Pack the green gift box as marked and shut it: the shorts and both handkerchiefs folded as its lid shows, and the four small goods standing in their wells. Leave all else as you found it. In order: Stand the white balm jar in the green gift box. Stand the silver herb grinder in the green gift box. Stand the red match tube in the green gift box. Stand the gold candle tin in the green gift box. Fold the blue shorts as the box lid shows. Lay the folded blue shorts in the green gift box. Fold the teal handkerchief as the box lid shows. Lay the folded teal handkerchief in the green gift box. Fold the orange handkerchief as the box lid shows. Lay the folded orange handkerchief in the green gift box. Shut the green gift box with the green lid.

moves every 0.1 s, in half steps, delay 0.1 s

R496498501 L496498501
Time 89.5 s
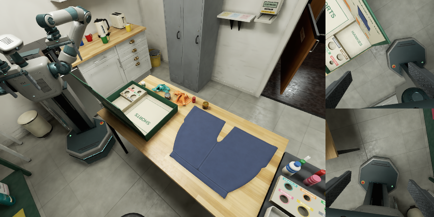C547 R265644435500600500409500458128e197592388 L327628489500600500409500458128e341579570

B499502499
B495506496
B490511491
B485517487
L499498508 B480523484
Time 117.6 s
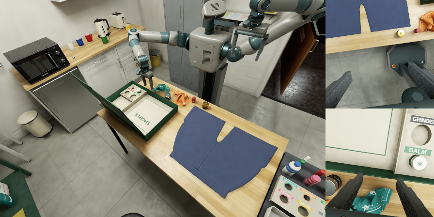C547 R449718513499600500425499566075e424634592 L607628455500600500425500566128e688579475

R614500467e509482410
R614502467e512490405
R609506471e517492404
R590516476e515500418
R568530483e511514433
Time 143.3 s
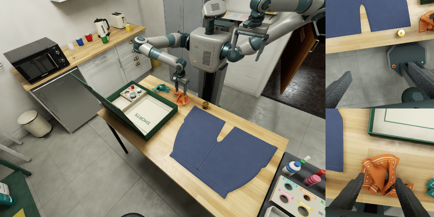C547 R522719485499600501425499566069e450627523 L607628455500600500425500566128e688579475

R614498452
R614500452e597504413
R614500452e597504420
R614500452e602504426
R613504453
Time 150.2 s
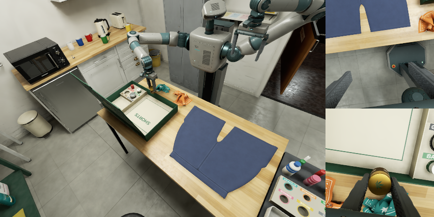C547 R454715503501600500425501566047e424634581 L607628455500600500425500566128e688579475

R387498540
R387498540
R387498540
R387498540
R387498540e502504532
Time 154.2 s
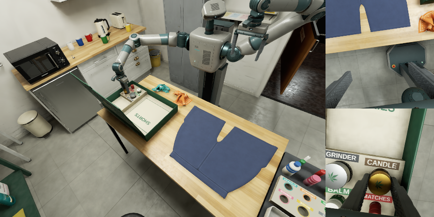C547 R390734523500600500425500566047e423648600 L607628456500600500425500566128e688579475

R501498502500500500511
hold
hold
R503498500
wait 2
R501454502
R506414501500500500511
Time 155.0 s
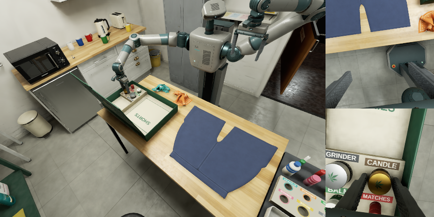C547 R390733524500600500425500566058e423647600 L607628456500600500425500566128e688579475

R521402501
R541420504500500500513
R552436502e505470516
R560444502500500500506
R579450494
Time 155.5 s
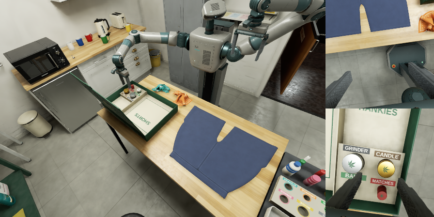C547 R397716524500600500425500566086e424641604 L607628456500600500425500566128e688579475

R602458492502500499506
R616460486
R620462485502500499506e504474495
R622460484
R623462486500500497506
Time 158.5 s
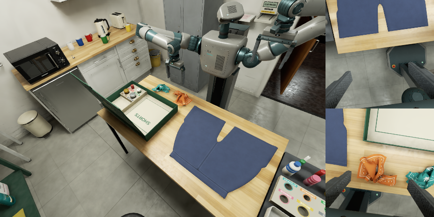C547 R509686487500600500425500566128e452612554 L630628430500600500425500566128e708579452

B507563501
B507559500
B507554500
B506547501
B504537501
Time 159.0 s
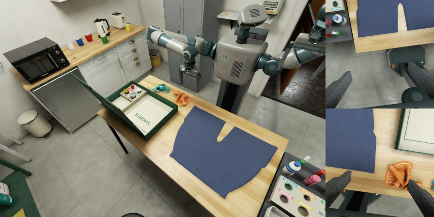C547 R534686460500600501425500566128e478612525 L654628404500600500425500566128e734579424

B503526500
B502515500
B501508500
B504511500
B509524500
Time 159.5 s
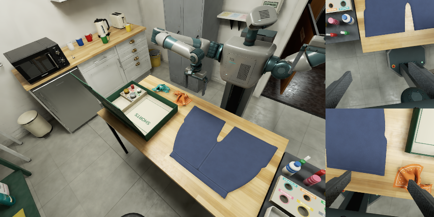C547 R539686455501600500425500566128e484612518 L659628398500600500425500566128e741579417

B515538500
B518548500
B520552500
B520552500
R497498510498500501500 B519548499
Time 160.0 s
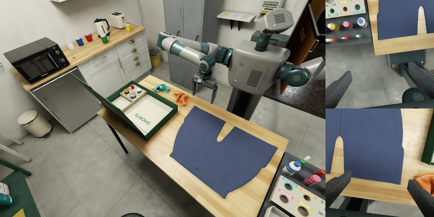C547 R551686431500600501425500566128e494612498 L672629375500600501424499566128e751580398

B515539499
B510526500
B504512500
hold
hold
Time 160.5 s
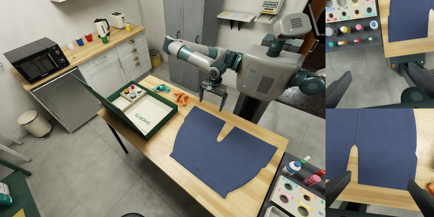C547 R558686417500600500425499566128e503612482 L679629361500600501425499566128e759579382

hold
hold
hold
hold
hold
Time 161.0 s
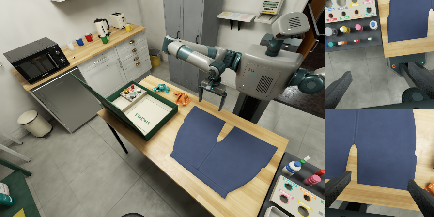C547 R558686418500600500425500566128e503612482 L679628361500600500425500566128e759579381

hold
hold
hold
hold
hold
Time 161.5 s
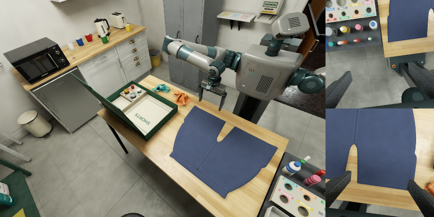C547 R558686418500600500425500566128e503612482 L679628362500600500425500566128e759579381

B499500507
B497501521
B495501536
B492501550
B491501560
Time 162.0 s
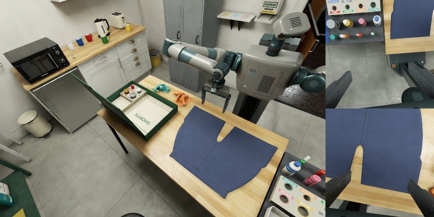C547 R563686412500600500420500560128e503612474 L688628365500600500420500560128e765579389

B490502566
B490502567
B491501563
B492501554
B494501542
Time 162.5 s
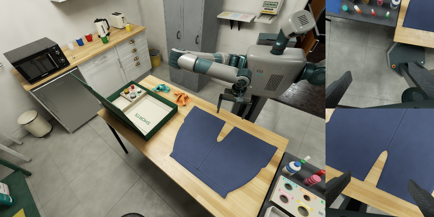C547 R586686393500600500407500537128e513612435 L719628380500600500407500537128e788579426

B496500527
hold
hold
hold
hold
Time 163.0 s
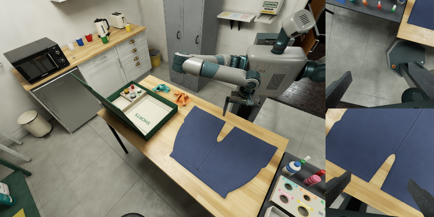C547 R590686391500600500405500533128e515612429 L723628384500600500405500532128e791579433

hold
hold
R500494503 L500494503
R498480501e500484500 L498480501e498480497
R498462501e500466500 L498462501e498462497
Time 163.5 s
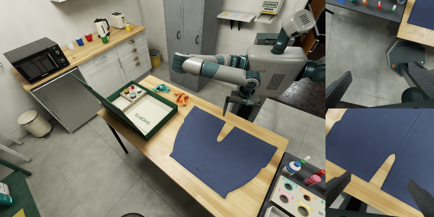C547 R590685391500600500405500533128e515611429 L724627384500600500405500532128e791579433

R500446503e500450500 L500444503e498448497
R501440504e500446500 L501440504e496446498
R500442503e500448500 L501442504e496446498
R500446503e502450499 L500446503e499448498
R498454501e500454497 L500454503e500450497
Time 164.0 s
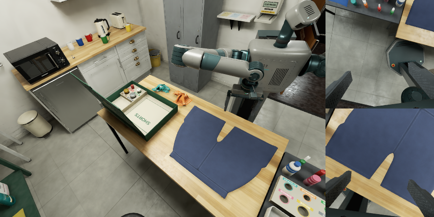C547 R590673391500600500406500533128e515599430 L724615384500600500405500532128e790567433

R500468503e499462496 L500468503e502458496
hold
L500494503
hold
hold
hold
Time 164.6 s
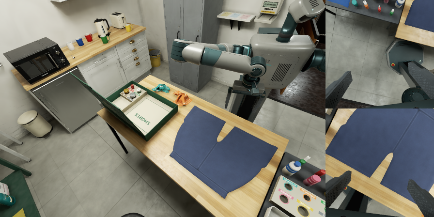C547 R590669391500600500405500533128e515594429 L724611384500600500405500532128e791562433

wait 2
L501500502
L502502499500500503500
L504504495501498504500
L504508492499498506500
L506510488501498507500
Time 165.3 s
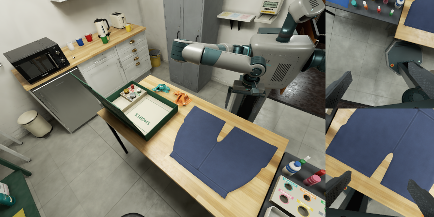C547 R590669391500600500406500533128e515594429 L724611383498600500405498532128e792563432

L508514484499498508500
L508518478499496511500
L509522475500496513500
L508526474501496514500
L507530469501496517500
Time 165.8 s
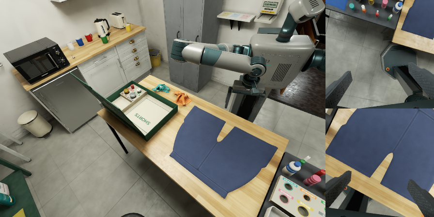C547 R590669391500600500406500533128e515594429 L726616378490599500405490530128e797569429

L507534467501494517500
L506538462502494519500
L505542461502494519500
L501548459502494522500
L497552457502494522500
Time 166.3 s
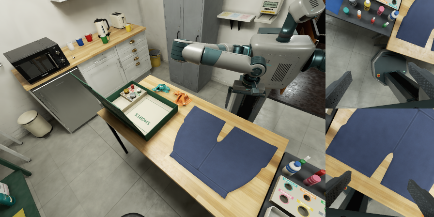C547 R590669391500600500406500533128e515594429 L727624369476597501406476525128e805582422

L494558456503494523500
L489562456504494522500e527584459
L483568455506496524500e523588457
L476570456506496524500e517594454
L468574459506496524500e515602453
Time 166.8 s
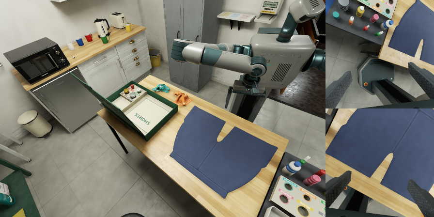C547 R590669391500600500406500533128e515594429 L725640357456590504412456520128e812607411

L461576459506496524500e509610450
L453580463507496525500
L446582466507496525500e497614447
L437584471508498524500e486616445
L428584479510500520500
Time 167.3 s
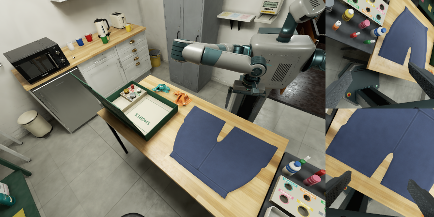C547 R591669391500600500405500533128e515594429 L715657349441580507421440515128e813627402

L421584490512502516500e465620436
R498498501 L417578501512506509500e460606435
L415570510511508504500e454584434
L413560519507512499500e445572429
L412552523508514497500e440558425
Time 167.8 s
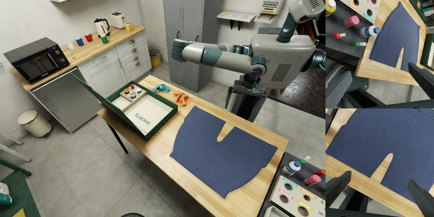C547 R590669391500600500406500533128e515594429 L698676347434573517427432511128e806651388

L410546527505516494500e436546423
L409542530502518493500e430536423
L409538533500518490500e422526419
L411534536499520488500e420516420
L414532536495520486500e415502419
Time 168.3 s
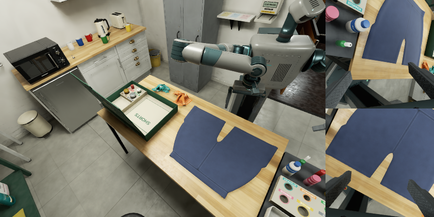C547 R590669391500600500406500533128e515594429 L677686353442576528426436519128e791661371

L420530537493520485500e416494424
L427528536491520485500e414484428
L436524535489520483500e415476432
L443524534488518481500e415468436
L450522531485518481500e416460441
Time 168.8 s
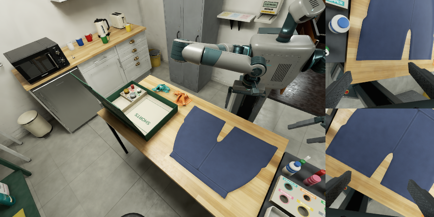C547 R590669391500600500406500533128e515594429 L659694362459585532422449537128e768658351

L458522527483518481500e418456447
L467520523483516481500e422452454
L473520518483514481500e424450460
L480520513483514481500e430448465
L485518509481514482500e434448470
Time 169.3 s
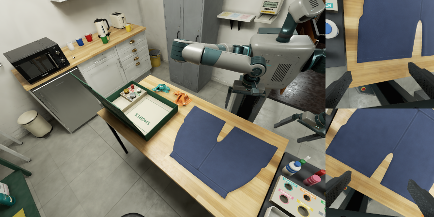C547 R590669391500600500406500533128e515594429 L652699366474593525421465551128e754649342

L491516507481512482500e438446475
L492512503482510483500e441450480
L497510500483508485500e447452483
L500510497482508486500e453450488
L502508496483506488500e455454491
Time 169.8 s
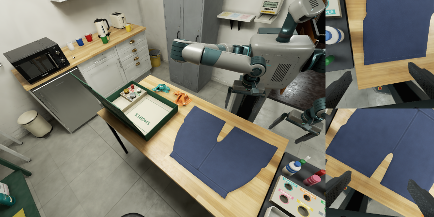C547 R590669391500600500406500533128e515594429 L650702366489599513423483561128e740637336

L504506495486506488500e459460493
L505504494487504490500
L505504494488504491500e475470497
L504502495492504493500e479474499
L505500496494502495500
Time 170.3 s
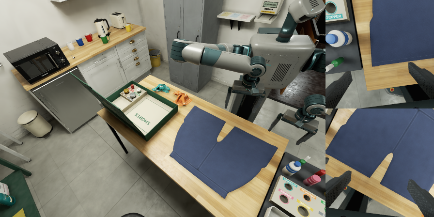C547 R590669391500600500406500533128e515594429 L650704365498600503424497565128e732629335

L504498499495502496500
L503500500
hold
hold
hold
L501498502
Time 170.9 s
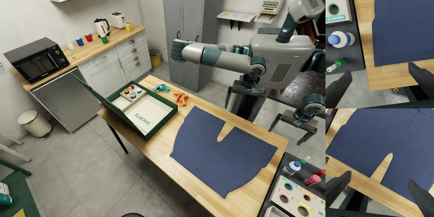C547 R590669391500600500406500533128e515594429 L650704364500600500425500566128e729626335

hold
L502496503
hold
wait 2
R491522472500504500496 L505508504500500500492
R481544439500508500500 L506518505500500500483
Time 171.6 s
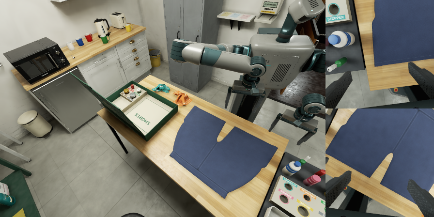C547 R590669391500600500406500533128e515594429 L651704364500600500425500566128e729626335

R471560416500512500496e502544463 L508526504
R469562410500512500500e505542464 L507528502500500500492
R469562410498512501496 L508528504
R470562412498512501500 L508528504500500500492
R470560412498512501496 L508526504
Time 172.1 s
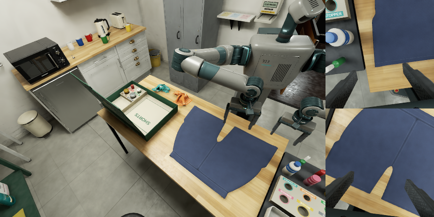C547 R584682372500600501409500541116e516603422 L652710365500600500425500566095e730630335

R470562412497514500500 L508528504500500500492
R469562410497512500496e520542457 L506528505
R469562410497512502500e523538457 L506528505500500500491
R469562410497512502496e527540454 L508526504
R470560412497512502500e527542456 L508528504500500500492
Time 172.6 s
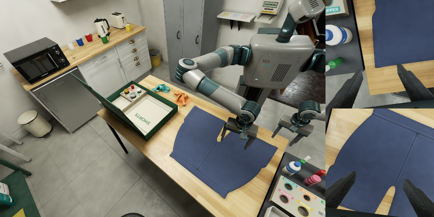C547 R577697351500600501413500550104e519612413 L654717365500600500425500566078e731634335

R470560412497512500496e530546454 L507526502
R469562410497512500500 L508526504500500500492
R469562410497512500496 L508526504
R469562410498514501500 L508528504498500501491
R470560409497514502496 L506528505
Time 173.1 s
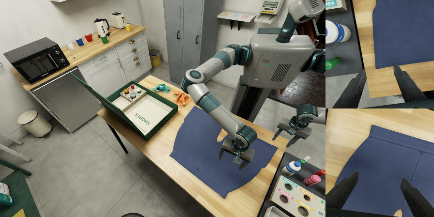C547 R569711331501600501418500558096e526623403 L655723366500600500425500566053e732639335

R471560411497512502500 L506528505500500500492e503514500
R471560411496512501496 L506528505500500500500
R471556416497512500500 L507524502
R479538443497508500496 L505516504
hold
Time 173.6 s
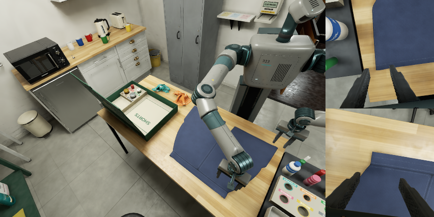C547 R563725311501600501424500565084e538635392 L657730366500600500425500566045e733642335

R498500494497500502496
hold
R500498503498500501496
hold
R501500502500500500496
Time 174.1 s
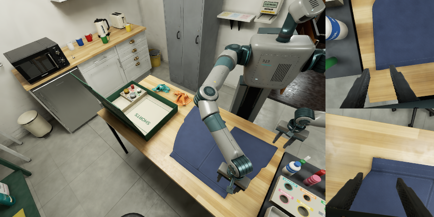C547 R562726309500600500425500566076e541637390 L657730366500600500425500566045e733643335

R501498502
R501496502500500500496
hold
R500498503500500500496
R500500503500500500477 L501500502
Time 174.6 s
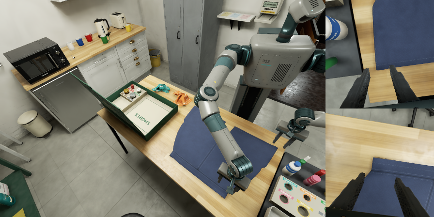C547 R562726309500600500425500566064e541638389 L657730366500600500425500566045e733643335

R499516496 L500512500
R499536488 L498528501
R497550482 L500538503
R497554480 L500542503
R497554480 L500540503
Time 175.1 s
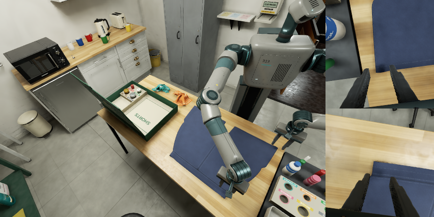C547 R561735306500600501425500566045e546644387 L657736366500600500425500566045e733648335

R498552481 L500540503
R497542490 L501534502
R499530496 L501526502
R500520500 L500518503
R500516503 L498516504
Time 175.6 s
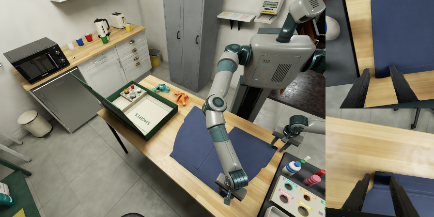C547 R561743303500600501425500566045e552650384 L657743366500600500425500566045e732652336

R500510503 L500512503
hold
R501504504
hold
hold
R496502508499500498490 L496502505499500498490
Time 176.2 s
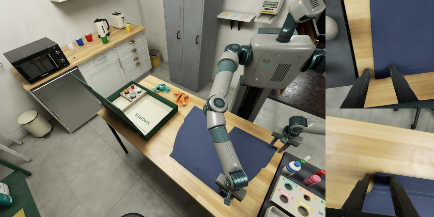C547 R561745303500600501425499566045e553652384 L657745366500600500425500566045e732654336

R493502511499500498481 L493502508499500498481
R491502512 L490502510
R490504513500500500490 L490502510500500500490
R490504513 L490502510
R490504513500500500492 L490502510500500500492
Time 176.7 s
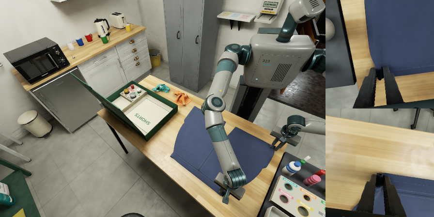C547 R560745304500600500425500566016e551651385 L655745368500600500425500566016e730654336

R488502514 L489502511
R488502514500500500497 L489502511500500500497
hold
R493502508500500500504 L496502505500500500505
hold
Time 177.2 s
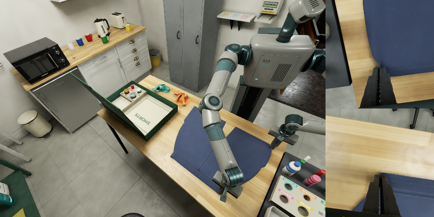C547 R558745306500600500425500566005e547651387 L653745369500600500425500566003e727655336

R498502504500500500495 L500502503500500500495
hold
hold
hold
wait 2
R495484506498500501500 L499472506502500499500
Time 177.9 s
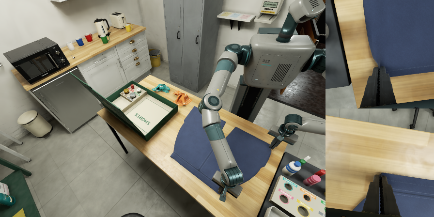C547 R557745306500600500425500566004e547651387 L653745369500600500425500566002e727655336

R493466508495500504500 L495442509504500495500
R490452510494500505500 L490420513505500494500e479444489
R491448512494500505500e477460510 L487416515505500494500e473438488
R490450513495500504500 L485420517506500495500
R491452512495500504500 L482422519506500495500
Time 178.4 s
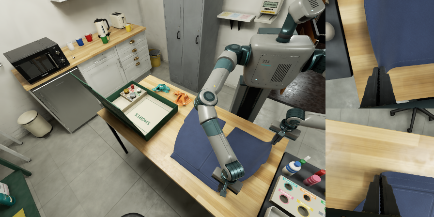C547 R556737307497600496425500566004e542645390 L651731371503600503425500566002e724647334

R488454514495500504500 L479424522506500495500
R487456515496500505500 L477426523
R485456517496502505500 L475428527505500496500
R483458518495500504500 L472430529505500496500
R483458518495500504500 L470432530506500495500
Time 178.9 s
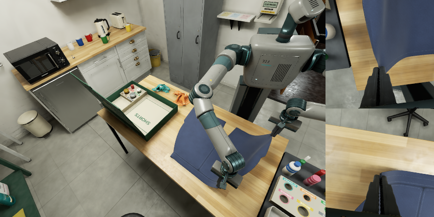C547 R553727311493600493425500566004e534635395 L645713377506600507425500566002e715634333

R482458519495500504500 L470432530505500494500
R482458519 L467434533e452452504
R480460520497500502500 L466436534505500496500
R479462522495500504500 L463438537505500496500
R477464523 L461442538505500496500
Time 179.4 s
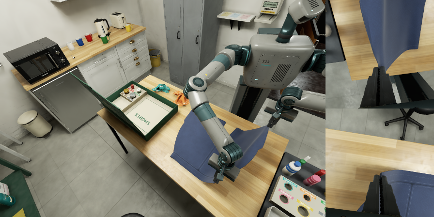C547 R548718315491599489425500566004e528629401 L637699383509599510425500566002e704624334

R477466523496500505500 L458444540503500498500
R476468524 L456448541503500498500
R475470527497500502500e480476523 L457452543503500498500
R474472528497500502500e478482524 L456456544503500498500
R474472528497500502500e478482527 L453458547503500498500
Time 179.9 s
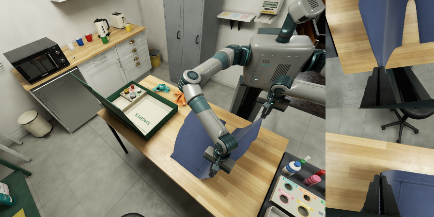C547 R543712319489598487425500566004e523624406 L628688392512599513425500566002e692618337

R472476529 L451460548504500499500
R471476528497500502500 L450464549504500499500
R472480529 L448468550
R472482529 L449472552502500499500e430482531
R470484530500500503500 L448476553e436478532
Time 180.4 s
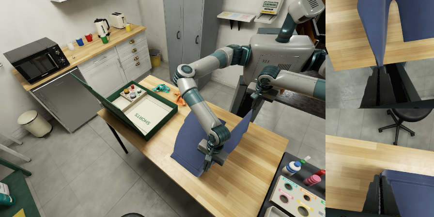C547 R536707326487598485425500566004e517621413 L616680402513598515425500566002e677612342

R469486532 L448480553
R469488532 L445484553
R469492532 L445488553503500500500
R470494530 L448492550
R480496520 L464496535
